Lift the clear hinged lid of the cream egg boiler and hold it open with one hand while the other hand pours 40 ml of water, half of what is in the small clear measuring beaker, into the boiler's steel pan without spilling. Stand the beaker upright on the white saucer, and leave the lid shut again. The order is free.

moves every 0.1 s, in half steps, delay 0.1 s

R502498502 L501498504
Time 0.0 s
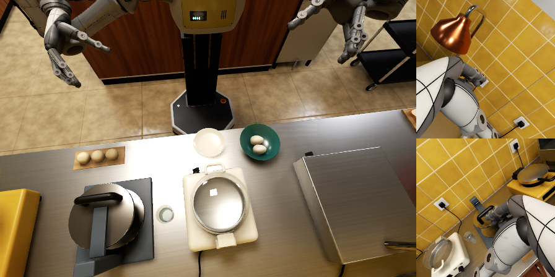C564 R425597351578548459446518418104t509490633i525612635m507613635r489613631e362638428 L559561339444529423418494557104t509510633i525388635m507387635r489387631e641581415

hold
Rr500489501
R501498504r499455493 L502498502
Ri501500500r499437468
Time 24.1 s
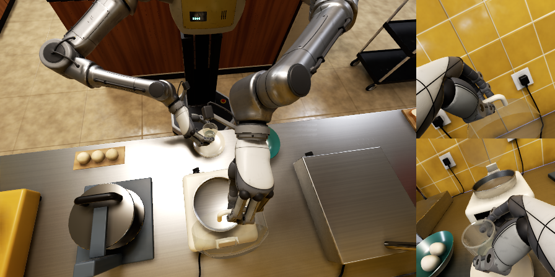C564 R509668338583555496495500400042t514520634i526577635m507579635r489547560e385621381 L518603261485585449486549586005t517457634i526435635m507438635r489456566e576561378

Rt502523495
Rt502523495
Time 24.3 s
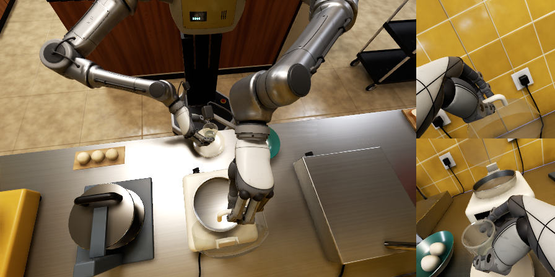C564 R509668338583555496495500400042t513520634i526577635m507579635r489547560e385621381 L518603261485585449486549586005t517457634i526435635m507438635r489456566e576561378

R501498504t502523495
R501504504t502522495
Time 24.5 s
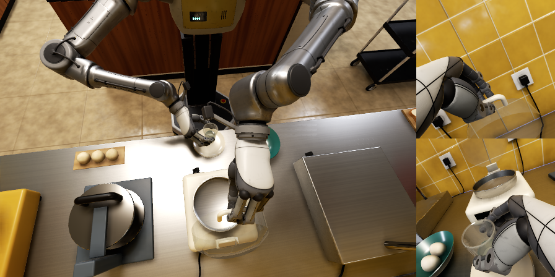C564 R509668338583555496495500400042t514520634i526577635m507579635r489547560e385621381 L518603261485585449486549586005t517457634i526435635m507438635r489456566e576561378

R501514504t502522495e503528510
R502524502t502522495e502544516
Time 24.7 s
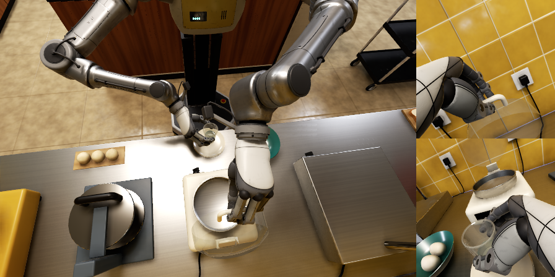C564 R509668338583555496495500400042t514520634i526577635m507579635r489547560e385621381 L518603261485585449486549586005t517457634i526435635m507438635r489456566e576561378

R500528502t502522495e502548520
R500528502t502522496e504542519
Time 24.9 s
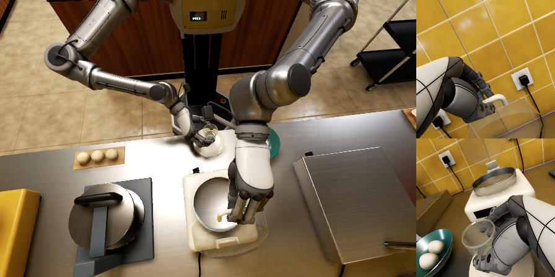C564 R509671338583555496495500400042t514520634i526577635m507579635r489547560e385626383 L518603261485585449486550586005t517457634i526435635m507438635r489456566e576561378

R501524504t502522496e504536517
R501520504t502522495e504530513 L503496504
